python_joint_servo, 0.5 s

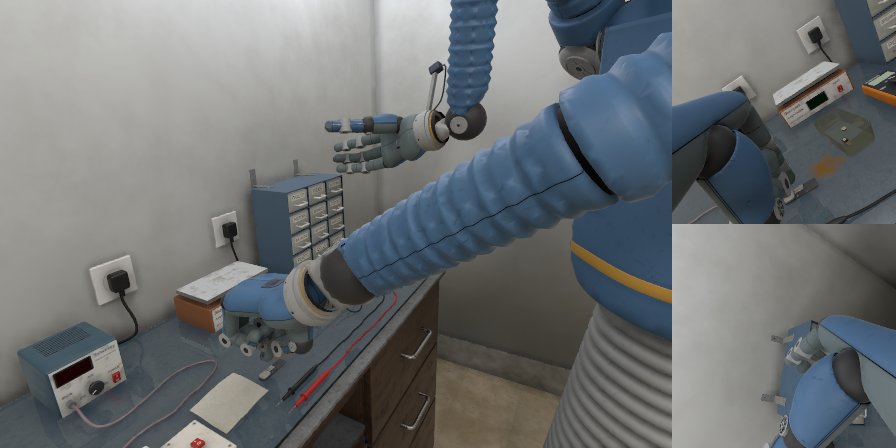R joints 133 -15 0 139 59 69 121, 591 -467 382, 95 -30 -2, -28 -87 -41, 154, tips 26 -17 196, 37 167 199, 7 168 200, -22 168 194. L joints 84 8 56 65 26 6 -100, 819 -124 42, 18 -23 -96, -65 70 -29, 0, tips 37 -71 129, 32 -77 198, 11 -70 120, -19 -64 106. Torso joints 334. Camera 796 472 458, -19 -94 -30, -98 21 -5
right.servo_j([2.328, -0.258, -0.005, 2.424, 1.024, 1.209, 2.107])
right.gripper.move(0.154)
right.move_thumb(0.026, -0.017, 0.196)
right.move_index(0.037, 0.167, 0.199)
right.move_middle(0.007, 0.168, 0.200)
right.move_ring(-0.022, 0.168, 0.194)
left.servo_j([1.470, 0.138, 0.969, 1.130, 0.458, 0.102, -1.749])
left.gripper.move(0.000)
left.move_thumb(0.037, -0.071, 0.129)
left.move_index(0.032, -0.077, 0.198)
left.move_middle(0.011, -0.070, 0.120)
left.move_ring(-0.019, -0.064, 0.106)
torso.move(0.334)

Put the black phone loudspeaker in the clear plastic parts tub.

right.servo_j([2.328, -0.258, -0.005, 2.425, 1.021, 1.210, 2.109])
left.servo_j([1.727, -0.228, 0.330, 1.004, 0.859, -0.100, -1.379])
left.move_thumb(0.038, -0.071, 0.129)
left.move_index(0.032, -0.076, 0.198)
